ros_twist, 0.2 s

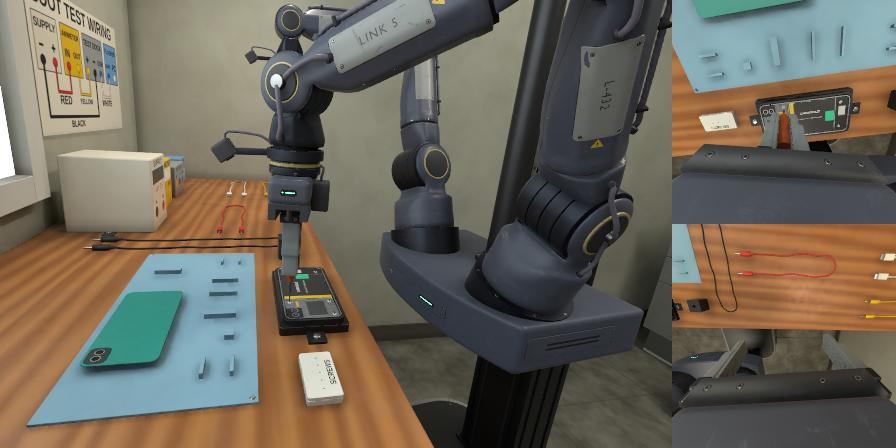R 362 -360 1070, 0 0 -100, 0 -100 0, 110. L 447 123 897, 0 0 -100, -33 -95 0, 14. Camera 550 571 1085, -33 -90 -27, -94 32 7

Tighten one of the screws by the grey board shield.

right_twist: {linear: {x: 0.000, y: 0.000, z: 0.000}, angular: {x: 0.00, y: 0.00, z: 0.00}}
right_gripper: {position: 0.110}
left_twist: {linear: {x: -0.001, y: 0.002, z: 0.000}, angular: {x: 0.00, y: 0.00, z: -0.03}}
left_gripper: {position: 0.000}
